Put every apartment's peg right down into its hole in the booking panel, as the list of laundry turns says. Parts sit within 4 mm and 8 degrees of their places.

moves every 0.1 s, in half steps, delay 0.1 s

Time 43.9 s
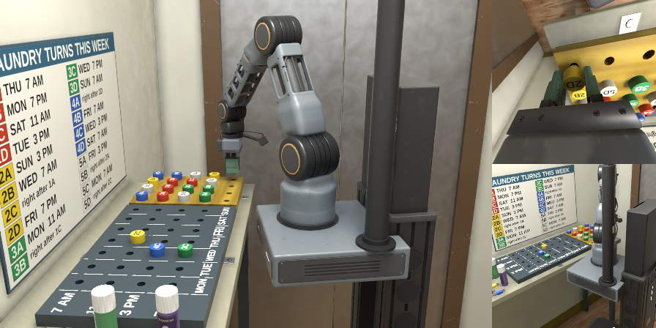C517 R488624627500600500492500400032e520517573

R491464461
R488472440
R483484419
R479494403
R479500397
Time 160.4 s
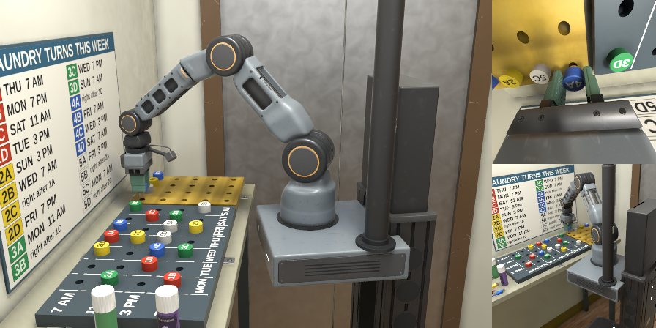C517 R424622585500600500492500400032e491527561

R523472444
R530484424
R537496408
R539500401
R540500399
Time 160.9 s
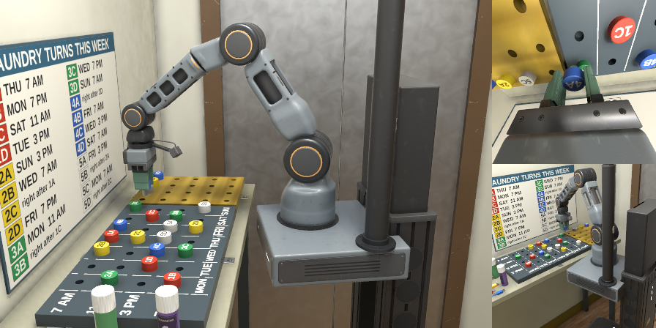C517 R430616568500600501492501400032e499520552

R541500400
R539500401
R538500399
R540500399
R540500399
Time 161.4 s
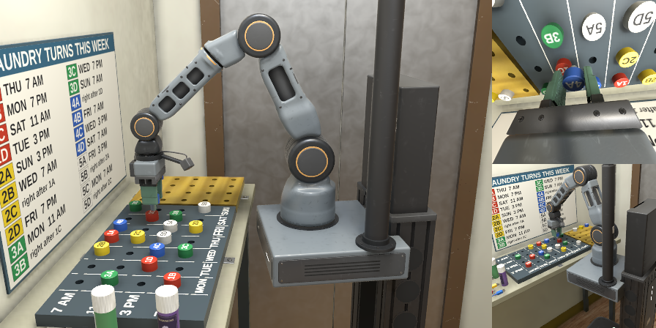C517 R441616540500600501492501400032e508515543

R539500401
R539500401
R539500401
R539500401
R539500401497500499500
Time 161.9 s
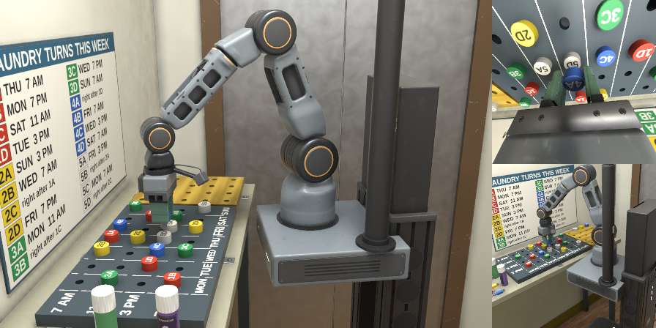C517 R452616513500600501492501400032e514513535

R536502405
R534504412
R527508427
R521512444
R512512465
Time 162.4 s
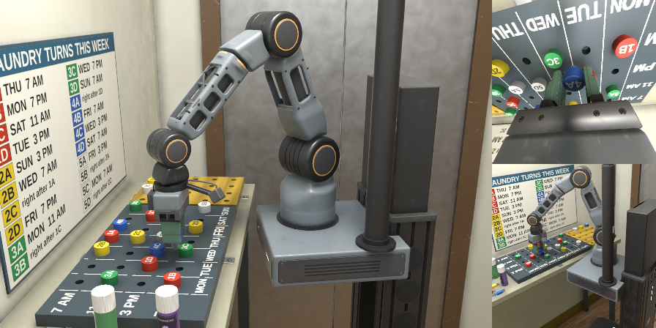C517 R462617489500600501492501400032e515514527

R505512481
R503508490
hold
hold
hold
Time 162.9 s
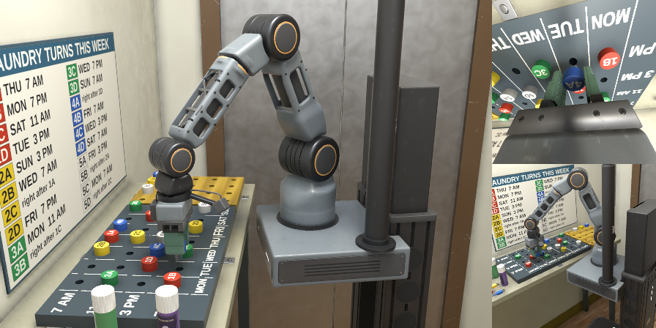C517 R464620483500600500492500400032e514515524

hold
R501510502
R501520502
R500524500
R500524500
R500522500
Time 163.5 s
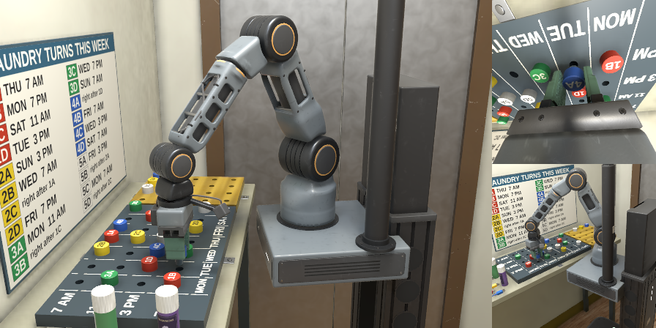C517 R464623484500600500492500400032e512516523

R500520500
R500518500
R500520500
R500524500
R500526500
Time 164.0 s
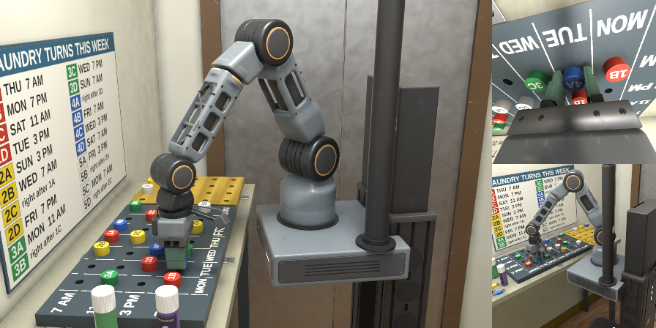C517 R464629484500600500492500400032e510518521

R500516500
hold
hold
R500508500500500500510
R500504500500500500513
R500502500
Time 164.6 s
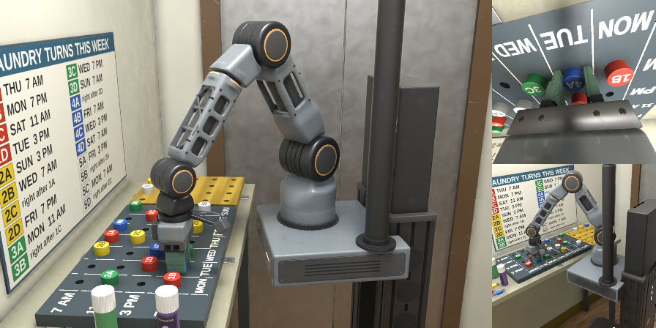C517 R464631484500600500492500400032e509519520

hold
hold
R500496500
R500486500
R500474500
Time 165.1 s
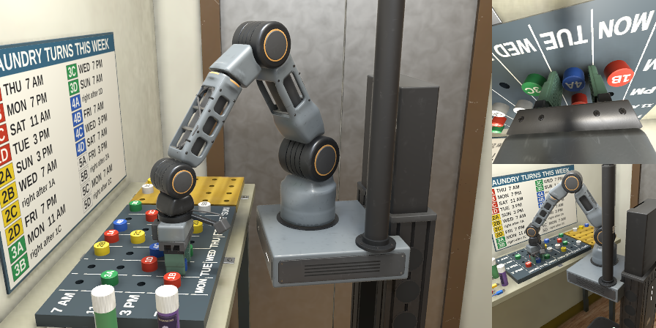C517 R464630484500600500492500400045e509519520

R499464503
R495460510
R489466528
R483476550
R476488571
